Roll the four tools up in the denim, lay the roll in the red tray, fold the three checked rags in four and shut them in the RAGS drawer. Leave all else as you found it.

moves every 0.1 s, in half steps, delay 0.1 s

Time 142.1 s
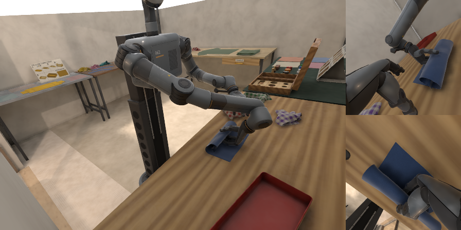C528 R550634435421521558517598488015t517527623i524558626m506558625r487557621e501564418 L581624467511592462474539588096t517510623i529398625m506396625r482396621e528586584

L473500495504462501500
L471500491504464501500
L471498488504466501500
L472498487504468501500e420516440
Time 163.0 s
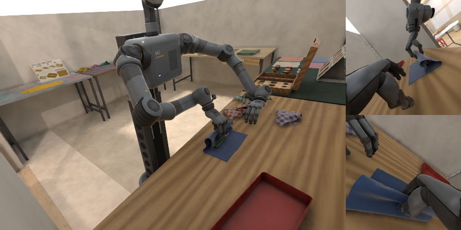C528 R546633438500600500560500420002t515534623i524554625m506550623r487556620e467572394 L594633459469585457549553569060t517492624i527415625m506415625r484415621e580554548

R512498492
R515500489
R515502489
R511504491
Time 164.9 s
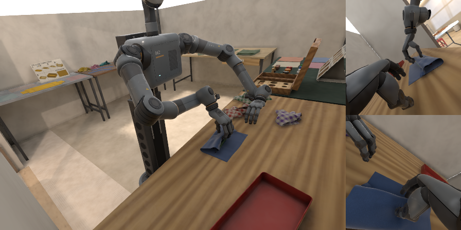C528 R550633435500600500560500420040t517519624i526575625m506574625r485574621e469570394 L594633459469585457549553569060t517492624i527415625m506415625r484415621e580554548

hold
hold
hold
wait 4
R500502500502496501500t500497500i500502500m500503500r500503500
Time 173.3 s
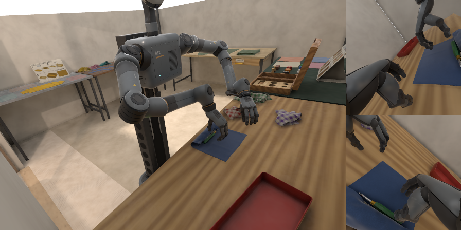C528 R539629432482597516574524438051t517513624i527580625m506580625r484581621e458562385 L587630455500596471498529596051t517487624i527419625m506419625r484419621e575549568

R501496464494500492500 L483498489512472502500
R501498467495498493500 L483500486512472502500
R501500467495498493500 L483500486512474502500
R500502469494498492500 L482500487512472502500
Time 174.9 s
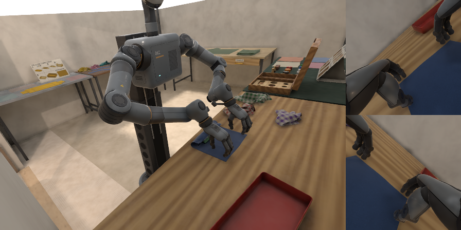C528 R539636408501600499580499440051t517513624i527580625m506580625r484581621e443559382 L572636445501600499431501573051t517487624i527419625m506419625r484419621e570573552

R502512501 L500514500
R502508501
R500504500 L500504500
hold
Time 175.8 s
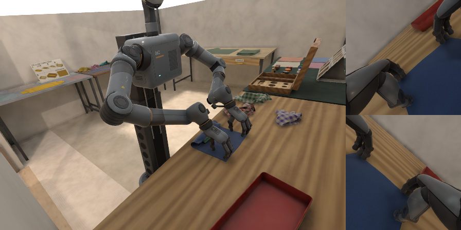C528 R539639408501600499580499440051t517513624i527580625m506580625r484581621e443561383 L572639445501600499431501573051t517487624i527419625m506419625r484419621e568574552

R499514502 L500512500
R500512500 L500512500
R500508500
hold
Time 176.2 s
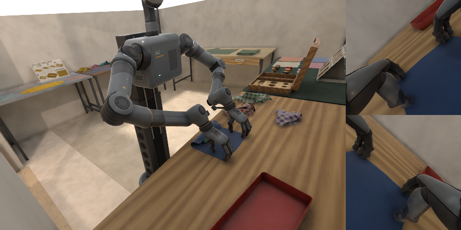C528 R539641408501600499580499440051t517513624i527580625m506580625r484581621e444561384 L572641445501600499431501573051t516487624i527419625m506419625r484419621e568575551

hold
Rt500503500i500497500m500497500r500497500 Lt501497500i500503500m500503500r500503500
Rt500505500i500495500m500495500r500495500 Lt501495500i500505500m500505500r500505500
Ri500495500m500495500r500495500 Lm500505500
Ri500495500m500495500r500495500 Lt501495500i500505500m500505500r500505500
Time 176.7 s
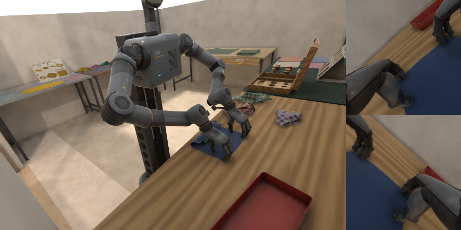C528 R539641408501600499580499440048t516514624i526578625m506578625r485579621e444561384 L572641445501600499432501573048t516487624i526422625m506422625r485422621e568575551

Rt501504500i499494500m500495500r500494500 Lt501495500i499505500m500505500r500505500
Rt501505500i499494500m500495500r501494500 Li499505500m500505500r500505500
Ri499494500m500495500r501494500 Lt501495500i499506500m500505500r500505500
Rt500506500i499494500m500495500r501494500 Lt500495500i499506500m500505500r500505500
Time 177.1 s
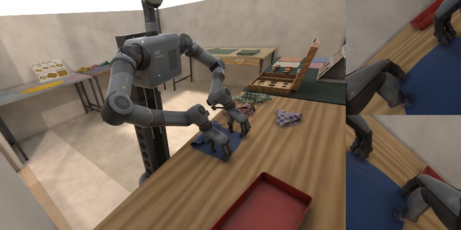C528 R539641408501600500580499440039t516516624i526571625m506571625r485571621e444561384 L572641445501600499432501573040t516485624i526427625m506428625r485428621e568575551

R501508498498500499500t500506500i499494500m500495500r501494500 Lt500494500i499506500m500505500r500505500
Rt500507500i499494500m500495500r501494500 Lt500494500i499506500m500505500r500505500
Rt501508500i499494500m500495500r501494500 Lt501493500i499506500m500505500r500505500
Rt501508500i499494500m500495500r501494500 Lt501493500i499507500m500505500r500505500
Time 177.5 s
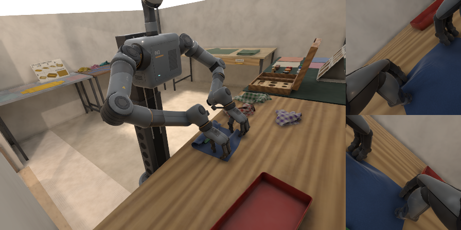C528 R539641408501600499580499440030t516519624i525564625m506566625r486565621e444562384 L572641445501600499432501573032t516482624i525434625m506433625r486433621e568575551

Rt501508500i499493500m500495500r501494500 Lt501492500i499507500m500505500r500505500
Rt500509499i499493499m500495499r501494499 Lt500492499i499507499m500505500r500505500
Rt500509499i499493499m500494500r501494499 Lt500491499i499507499m500505500r500505500
Rt500509499i499494499m500495500r501494500 Lt500492500i499507500m500505500r500505500
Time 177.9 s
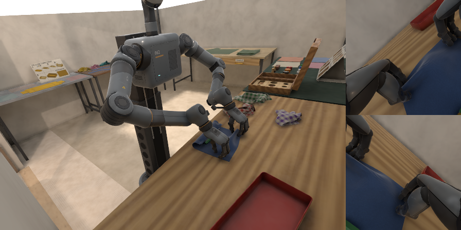C528 R539641409501600499580498440015t517526624i524555625m506559625r487556621e444562384 L572640445501600499432501573018t516476624i524443625m506441625r486440621e568575551

Ri500495500m500495500 Lm500505500r500505500
Rt500506500i500496500m500495500r500495500 Lt501493500i499506499m500505500r500505500
Rt500506500m500495500 Lt501491500m500505500r500505500
R500508497t500506500m500495500 Lt501491499m500506500r500505500
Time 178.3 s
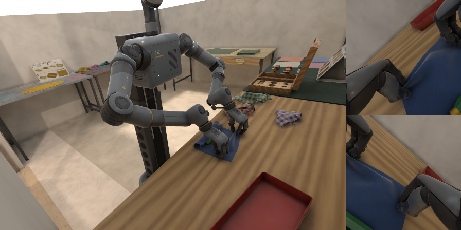C528 R539641408501600499580498440001t516533624i524549625m506553625r487550621e444562384 L572640445501600499432501573006t516470624i524450625m506447625r487446621e568575551

Rt501507500m500496500 Lt500491499r500505500
Rt501508499 Lt501492498i500503499m500501499
Rt501509499 Lt501488497i499506498m500502499
Rt501509499i500499500 Lt501486496i499508497m500503498
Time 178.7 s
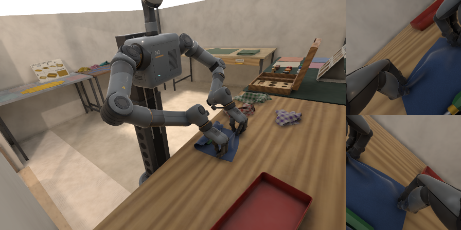C528 R539641408502600499580498440000t516537625i524548624m506548625r487548621e444562384 L572640445501600499432501573000t516466625i524450625m506451625r487452621e568575551

Rt501509497i500497499m500498499
Rt502514496i499494498m500497498
Rt502514495i499492497m500496498
hold
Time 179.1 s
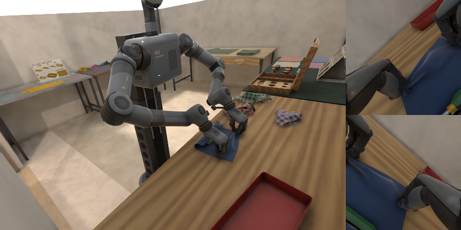C528 R539641408502600499580498440000t516540625i524549625m506548625r487548621e444562384 L572640445501600499432501573000t516465624i524451625m506451625r487453621e568575551

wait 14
R500504497t502509497i500496499m500500499r500503501
R500500497t501494500i501511502m500510501r499509501
R501494498502500501500t501478500i502526501m500528501r498527502
R503488500t501474500i503529501m500527501r497528500
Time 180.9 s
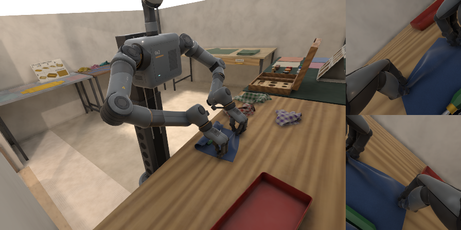C528 R539641408501600499580498440000t516539624i524550625m506550625r487551622e443561384 L572640445501600499432501573000t516465624i524451625m506451625r487453621e568575551

R504488498t500479499m500517499
R504490498502502501500i501512498m500511498r499510498
R505494497m500506499
R505498497500500503500i500502499
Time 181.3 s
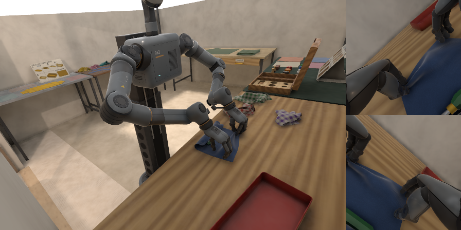C528 R540638408501600500580500440047t517514624i526579626m506577625r485579622e443560383 L572640445501600499432501573000t516465624i524451625m506451625r487453621e568575551

R505502497r500501500
R507504495502500501500
R511504493
R511502493502500501500
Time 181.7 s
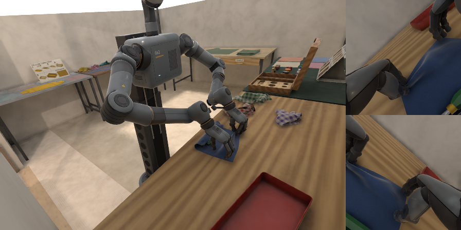C528 R541637407499600501580501440052t517513623i527581625m506581625r484581621e444560383 L572640445501600499432501573000t516465624i524451625m506451625r487453621e568575551

R512502492
R513502490500500503500
R516504490
R516504490502500501500
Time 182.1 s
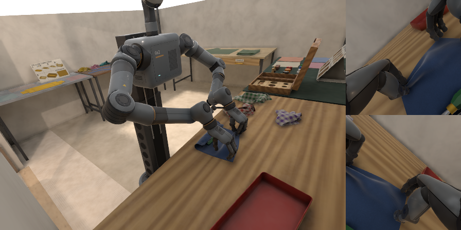C528 R543637406499600501580502440052t517512623i527581625m506581625r484581621e446559383 L572640445501600499432501573000t516465624i524451625m506451625r487453621e568575551

R512504492
R508502494502500501500
R505502497
hold
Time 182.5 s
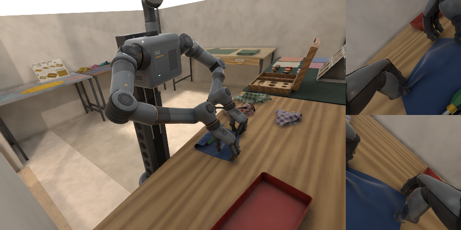C528 R545638404497600502580503440052t517512623i527581625m506581625r484581621e448559383 L572640445501600499432501573000t516465624i524451625m506451625r487453621e568575551

hold
hold
R501506498e503494497
R501510498
R501512498
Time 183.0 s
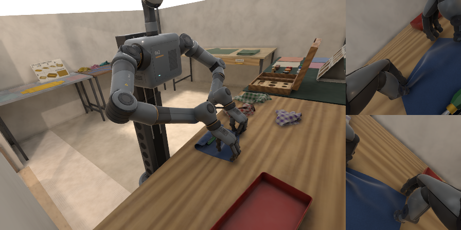C528 R546638404497600502580504440052t517512623i527581625m506581625r484581621e449559383 L572640445501600499432501573000t516465624i524451625m506451625r487453621e568575551

R500516500
R500518500
R500516500
R501514498
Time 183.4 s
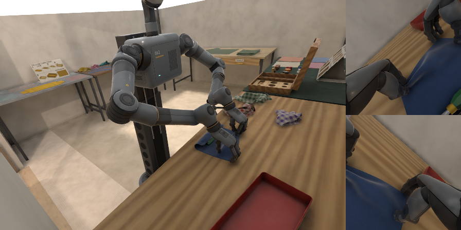C528 R546640404497600502580504440052t517512623i527581625m506581625r484581621e449560383 L572640445501600499432501573000t516465624i524451625m506451625r487453621e568575551

R501512498
hold
R500510500m500502501
hold
hold
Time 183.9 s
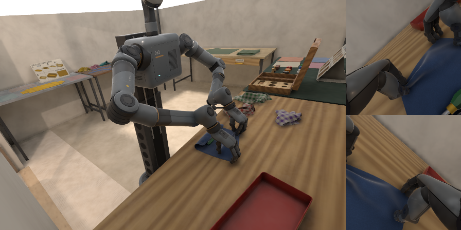C528 R546641404498600502580503440051t517512623i527580625m506580624r484581621e449561383 L572640445501600499432502573000t516465624i524451625m506451625r487453621e568575551

Rt500506500i499495500m500496501r501494500
Rt500512500i499489500m500490501r501489500
Rt500503500i500499500m500499500r501494500
Rt501507499i500497500m500498500r500495500
Rt501509499i500496500m500498500r500496500
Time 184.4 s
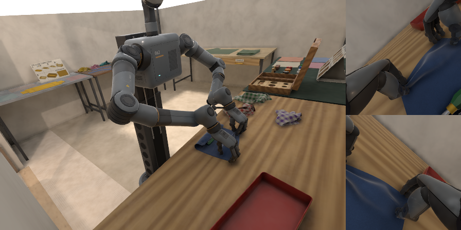C528 R546641404498600502580503440038t517520624i526574625m506574624r485573621e449561383 L572640445501600499432501573000t516465624i524451625m506451625r487453621e568575551

Ri500495499
Rt500506499i500495499m500497500r500497500
Rt500504499i500495499m500497500r500497500
Rt500503499m500497500r500497500
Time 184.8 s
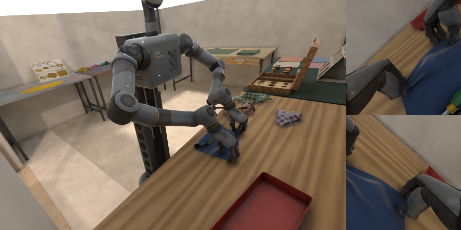C528 R546641404498600502580503440025t518529622i526569624m506571624r486568621e449561383 L572640445501600499432501573000t516465624i524451625m506451625r487453621e568575551

hold
Rt500502500i500498500m500498501r500498500
Rt500502500i500498500r500498500
Rm500498501
Rr500498500
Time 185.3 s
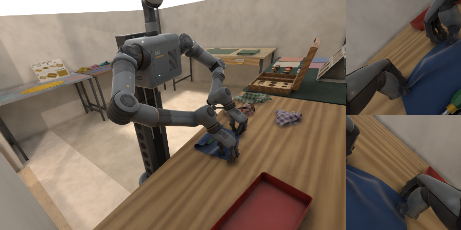C528 R546641404498600502580503440018t518532622i525566624m506567623r486565621e449561383 L572640445501600499432501573000t516465624i524451625m506451625r487453621e568575551

Rt500499501r500498500
Rt499498501i500500501
Rt499497501i500501501
Rr500499500
hold
Rt500493501i501506501m500505501r499506501
Rt500485501i501513501m500513501r499512501
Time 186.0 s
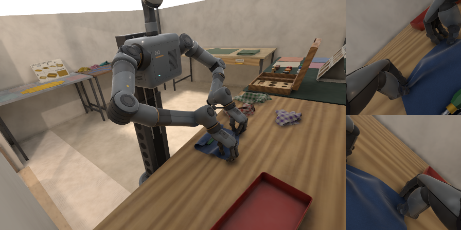C528 R546641404498600502580503440020t517530623i525565624m506566624r486562621e449561383 L572640445501600499432501573000t516465624i524451625m506451625r487453621e568575551

Rt500482501i502517501m500516501r499516500
Rt500487500i502516500m500515501
Ri501513499m500512500r499510499
Ri501509499m500509500
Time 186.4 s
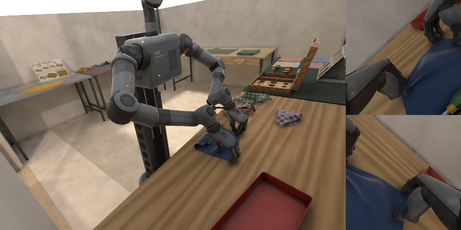C528 R546641404498600502580503440052t517512624i527581625m506580624r485578621e449561383 L572640445501600499432502573000t516465624i524451625m506451625r487453621e568575551

Rm500507501
Rm500506501
Ri500500501m500505502
Ri500497501m500504502
Ri500495501
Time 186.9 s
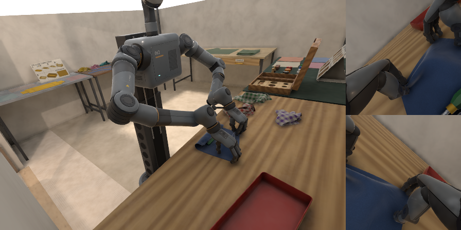C528 R546641404498600502580503440059t517511624i527588624m506585623r484583621e449561383 L572640445501600499432502573000t516465624i524451625m506451625r487453621e568575551

hold
Ri500496500m500503502
hold
Ri500498499
Ri500500499
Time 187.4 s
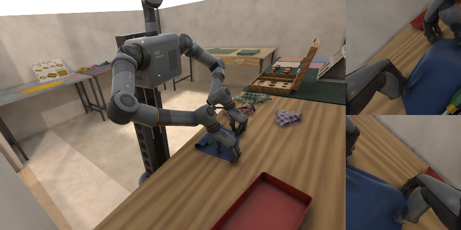C528 R546641404498600501580502440056t517511624i527581624m506584625r484583621e449561383 L572640445501600499432502573000t516465624i524451625m506451625r487453621e568575551

Ri500501500m500503501
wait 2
R497512500500500500500
hold
R497514500500500500500
R497514500500500497500m500502501
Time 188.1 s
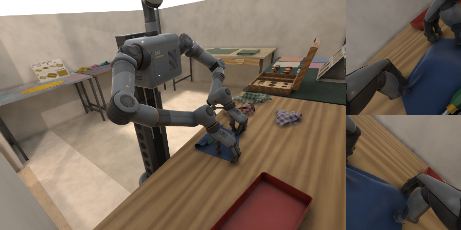C528 R546641404499600500580501440057t517511624i527583625m506584625r484583621e449561384 L572640445501600499432502573000t516465624i524451625m506451625r487453621e568575551

hold
R497512500m500501501
hold
Rt500499500
Rt500502500i500497500m500498500r500497500
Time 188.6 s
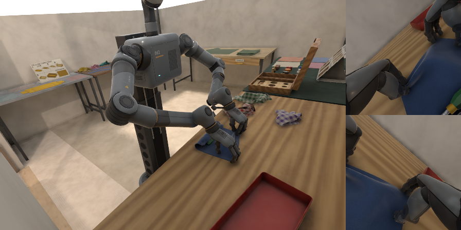C528 R546641404501600500580499440056t517511624i527583625m506585625r484583621e448562384 L572640445501600499432502573000t516465624i524451625m506451625r487453621e568575551

Rt500508500i499492500m500491500r501492500
Rt500512500i499488500m500488500r501488500
Ri499488500m500488500r501488500
Rt500510500i499495500r500495500
Rt501503500i500497500m500495500r500497500
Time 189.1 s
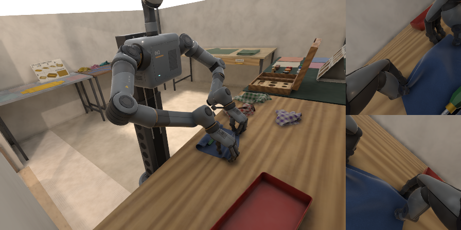C528 R545641404501600500580499440038t516518624i526571625m506574625r485572621e448562384 L572640445501600499432502573000t516465624i524451625m506451625r487453621e568575551

Rt501504500m500496500
Rt501502500m500499500r500498500
Rt501506499i500497499m500499500r501494500
Rt501510498i500494499m500498499
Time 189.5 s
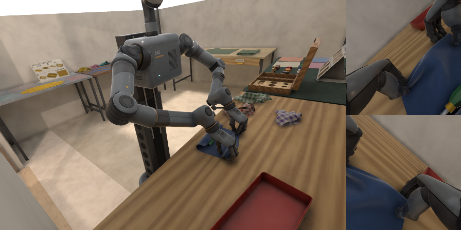C528 R545641404501600500580500440032t516520624i526569625m506569625r485569621e448562384 L572640445501600499432502573000t516465624i524451625m506451625r487453621e568575551

Rt501511498i500494499
Rr500498500
Rt500506499i500497499m500498500r500498500
Ri500498500
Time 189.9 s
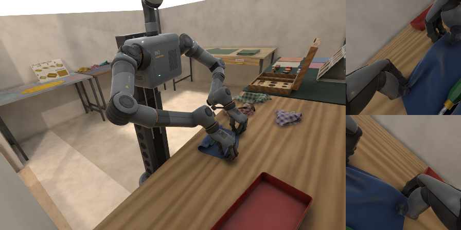C528 R546641404501600500580500440020t517529622i525563624m506567623r486563621e448562384 L572640445501600499432502573000t516465624i524451625m506451625r487453621e568575551

Rt500501500
Rt500499501i500500501r500498500
Rt500498501m500500501
Rr500498500
Rm500499501r500498500
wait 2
Rt500504500i500497500m500498500r500499500 Lt502480493i499511495m500505497
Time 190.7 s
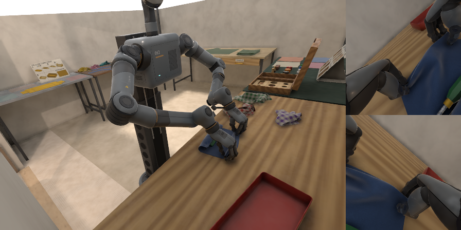C528 R546641404501600500580499440016t517531623i525561624m506564624r486559621e448562384 L572640445501600499432501573000t516465624i524451625m506451625r487453621e568575551

Rt501512497i499493498m500496499 Lt504472489i499516493m500507496
Rt502521493i499488496m500493498r500499500 Lt504471487i499517492
Rt502521492i499488496m500493498r500498500 Lm500507496
Rm500495499r500498500
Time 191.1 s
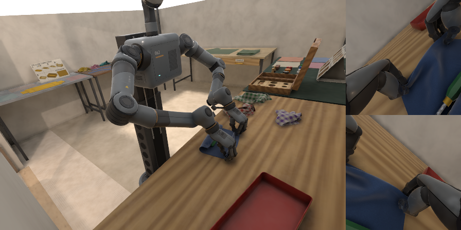C528 R545642404501600500580500440000t518541620i524555622m506559622r486558621e448562384 L572641445501600499432501573000t516464624i524450625m506451624r487453621e568575551

Ri499490497m500496499r500498500
Rt502515494i499489496r500497500
Rm500497500
Rt502516494i499488496m500497500r500498500
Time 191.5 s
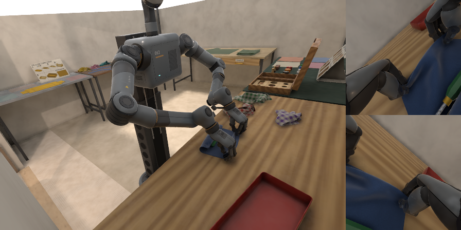C528 R545642404501600500580500440000t518542620i524555623m506555622r487555621e448562384 L572641445501600499432502573000t516464624i524450625m506452624r487453621e568575551

Rt502516493m500496499r500498500
Rt502517493r500498500
Ri499487495m500496499r500498500
hold
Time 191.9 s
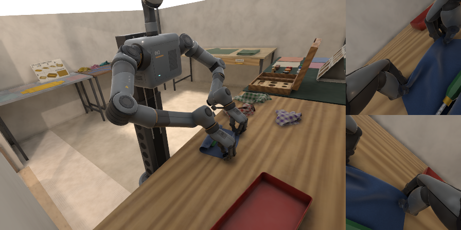C528 R545641404501600500580499440000t517542621i524554624m506554623r487552621e448562384 L572641445501600499432502573000t516464624i524450625m506452624r487453621e568575551

Rt502518492r500499500
Ri499486495m500496498r500499500
hold
Rt502519492r500499500
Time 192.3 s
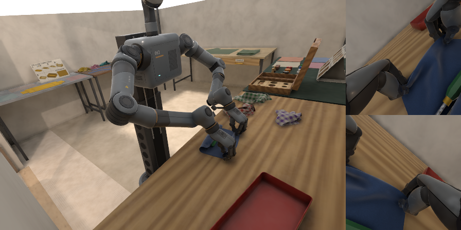C528 R545641404501600500580499440000t517541621i524554624m506553623r487551621e448562384 L572641445501600499432502573000t516464624i524450625m506452624r487453621e568575551

Rm500496498
Ri499486494r500499500
Rt503520491m500495498
R500504497497500500500 L506504500498498499500
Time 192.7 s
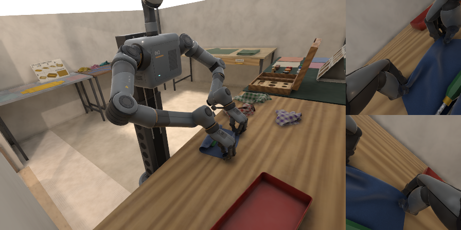C528 R545641404501600500580499440000t517541622i524554624m506553623r487550621e448562384 L572641445501600499432502573000t516464624i524450625m506452624r487453621e568575551

R501498496497498497500 L508498499497498497500
R505490491495496496500 L513492498
R506484490497494495500 L512488495497500497500t504472488
R508486491497494495500 L515488492497498495500
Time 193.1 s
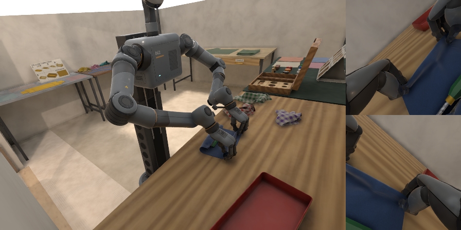C528 R546640403503600498581496442000t517541622i524554624m506553623r487550621e447561384 L574639444502600497431504572000t516464624i524450625m506451624r487453621e568575552

R509490489498496496500 L518492491
R512494486497496497500 L519494490497496497500
R513496485497496497500 L520496488497496497500
R516498484498496499500 L522498490497496497500
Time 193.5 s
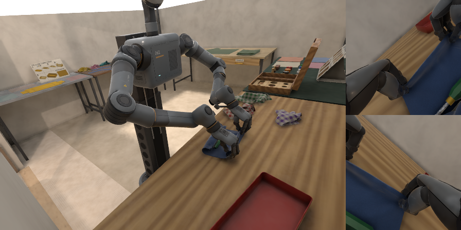C528 R549637401506600496583493445000t517541622i524554624m506553623r487550621e446560383 L578637442505600495429507571000t516464624i524450625m506451624r487453621e568575551

R515498482498496499500e508490496 L521498491498496499500
R513500485e508490496 L518500491498496499500
R507502488 L514502493501496498500
R502504491500500500500
